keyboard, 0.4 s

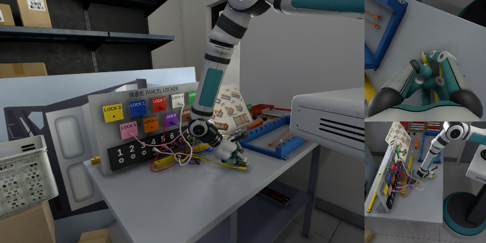R 212 373 682, 67 72 17, -70 69 -16, 25, tips 0 16 122, 16 -5 147, -15 -21 75, 12 -15 97, -15 -4 146. Base. Camera 386, -2 27 96, 100 7 0

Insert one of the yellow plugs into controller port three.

> a1 f4 s2 i1 q1 l4 z7 thumb 0 -1 2
